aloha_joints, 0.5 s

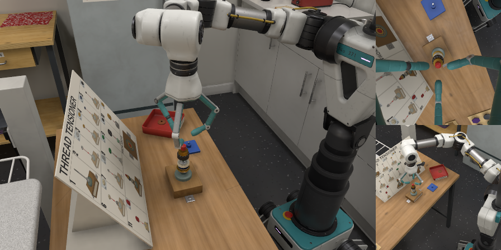R joints 107 24 -89 76 -82 98 120, 602 -34 144, 0 0 -100, -38 93 0, 39, tips 0 -26 167, 22 13 167, -22 13 167. Torso joints 271. Camera 867 518 640, -36 -73 -58, -90 44 1
[1.876, 0.420, -1.550, 1.318, -1.424, 1.714, 2.097, 0.22, 0.000, -0.026, 0.167, 0.022, 0.013, 0.167, -0.022, 0.013, 0.167, 0.271]

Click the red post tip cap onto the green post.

[2.011, 0.437, -1.530, 1.395, -1.303, 1.801, 2.181, 0.23, 0.000, -0.026, 0.167, 0.022, 0.013, 0.167, -0.022, 0.013, 0.167, 0.272]
